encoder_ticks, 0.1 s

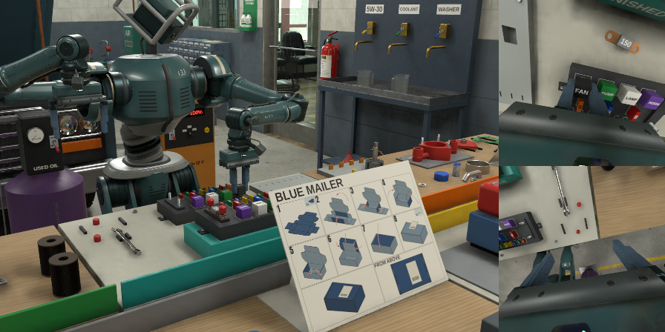R joints 109 77 -79 119 -71 113 -132, 336 -338 1125, 1 0 -100, -2 -100 0, 110. L joints 75 31 -82 106 77 -93 73, 421 87 911, 1 0 -100, -1 -100 0, 27. Torso joints 401. Base. Camera 1672 -718 1431, -79 53 -29, 56 83 0
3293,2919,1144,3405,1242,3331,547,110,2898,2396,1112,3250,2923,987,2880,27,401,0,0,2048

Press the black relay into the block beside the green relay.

3291,2916,1143,3401,1240,3331,545,110,2880,2393,1100,3238,2904,1004,2872,18,401,0,0,2048
